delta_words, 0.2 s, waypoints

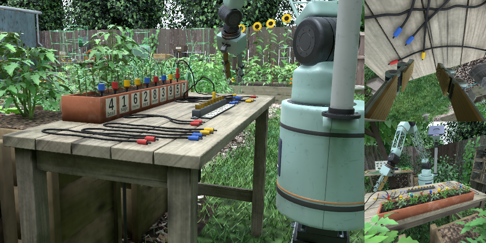R 261 116 1922, 14 83 54, -73 -28 62, 58. Camera 228, 0 18 98, 100 -1 0

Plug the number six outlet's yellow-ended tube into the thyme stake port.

R right 3 down 18 away 22 tipaway 2 cw 2 tipright 10
